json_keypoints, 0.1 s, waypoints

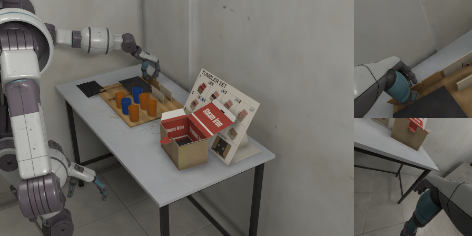R 172 -187 687, 0 1 -100, 91 -42 0, 119, tips 21 -14 152, 30 130 154, 6 130 155. L 734 548 786, 0 -1 -100, -99 -13 0, 21, tips 22 -37 153, 34 -79 154, 9 -78 154. Base. Camera -42 -1665 1926, 33 79 -52, 92 -40 -1
{"right": {"points": [172.2, -188.2, 807.5, 109.2, -157.7, 687.8, 235.2, -216.3, 687.2], "thumb": [21.3, -13.6, 151.9], "index": [29.9, 129.6, 153.6], "middle": [5.8, 130.3, 154.5]}, "left": {"points": [734.2, 549.4, 906.0, 713.9, 545.6, 786.0, 754.1, 550.9, 785.9], "thumb": [21.5, -37.4, 153.3], "index": [33.6, -78.5, 154.2], "middle": [9.0, -78.2, 154.2]}, "base": [0.0, 0.0, 0.000]}

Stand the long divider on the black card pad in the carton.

{"right": {"points": [171.9, -187.8, 807.4, 108.5, -158.7, 687.6, 235.4, -215.4, 687.3], "thumb": [21.2, -13.5, 151.9], "index": [30.0, 129.5, 153.6], "middle": [5.7, 130.2, 154.5]}, "left": {"points": [734.0, 549.1, 906.0, 714.2, 545.7, 786.0, 753.8, 550.5, 785.9], "thumb": [21.7, -37.4, 153.4], "index": [33.6, -78.6, 154.1], "middle": [9.0, -77.4, 154.2]}, "base": [0.0, 0.1, 0.000]}
